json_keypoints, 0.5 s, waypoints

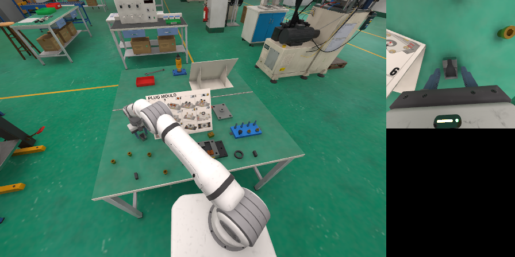R 618 446 839, 0 0 -100, -57 82 0, 52. Base. Camera 0 144 1601, 64 -5 -76, -8 -100 0
{"arm": {"points": [618.0, 445.6, 959.1, 638.5, 416.6, 839.0, 598.0, 475.7, 839.2]}, "base": [0.0, 0.0, 0.000]}

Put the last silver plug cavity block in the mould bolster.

{"arm": {"points": [619.1, 445.2, 948.0, 639.7, 416.2, 827.9, 599.2, 475.4, 828.1]}, "base": [0.1, 0.0, 0.000]}
